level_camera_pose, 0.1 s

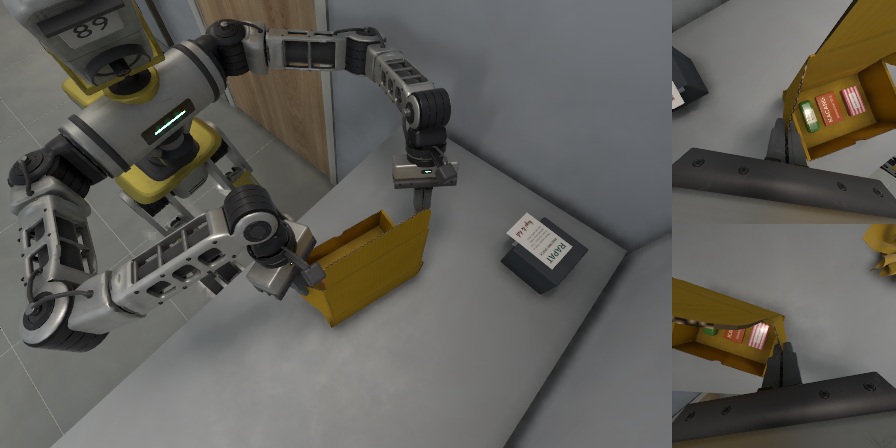R -78 593 173, 21 96 -18, -46 -6 -89, 1. L 148 620 329, 6 89 -45, -100 6 0, 1. Base. Camera 785, -3 90 44, 100 4 0
R480648293521596482454494411001 L537655332506589455400506500001 B500500500

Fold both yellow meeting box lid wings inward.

R480648293521595478441494420000 L536656328508588453400506493000
